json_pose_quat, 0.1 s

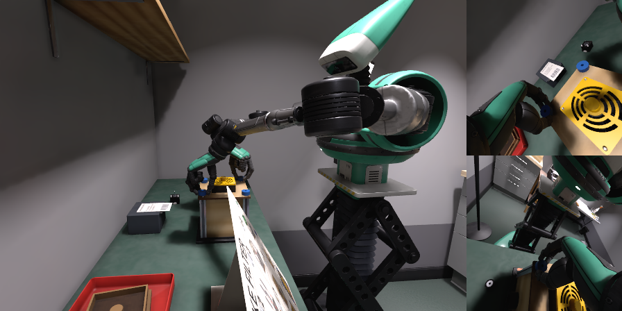R 378 -112 180, -1 -1 -100, -94 35 0, 19, tips 16 30 124, 24 64 125, 6 65 125, -10 43 56, -22 41 51. L 516 27 177, 0 0 -100, -94 34 0, 19, tips 15 -29 124, 24 -62 125, 6 -64 125, -10 -43 56, -22 -42 51. Base. Camera 479 788 450, -8 -98 -21, -100 8 0
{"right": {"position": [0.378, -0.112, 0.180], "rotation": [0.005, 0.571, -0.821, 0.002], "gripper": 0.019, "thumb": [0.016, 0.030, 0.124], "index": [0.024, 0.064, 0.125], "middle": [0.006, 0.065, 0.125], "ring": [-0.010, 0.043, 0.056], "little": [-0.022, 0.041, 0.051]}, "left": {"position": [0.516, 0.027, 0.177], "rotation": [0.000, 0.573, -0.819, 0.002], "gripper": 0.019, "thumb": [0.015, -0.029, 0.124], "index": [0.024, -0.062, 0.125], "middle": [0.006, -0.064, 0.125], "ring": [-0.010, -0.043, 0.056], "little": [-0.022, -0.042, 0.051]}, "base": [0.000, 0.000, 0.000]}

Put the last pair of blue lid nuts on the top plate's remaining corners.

{"right": {"position": [0.379, -0.109, 0.182], "rotation": [0.005, 0.544, -0.839, 0.002], "gripper": 0.004, "thumb": [0.015, 0.044, 0.119], "index": [0.023, 0.057, 0.123], "middle": [0.006, 0.058, 0.123], "little": [-0.021, 0.041, 0.052]}, "left": {"position": [0.516, 0.028, 0.176], "gripper": 0.004, "thumb": [0.015, -0.044, 0.120], "index": [0.023, -0.057, 0.123], "middle": [0.006, -0.055, 0.122]}}
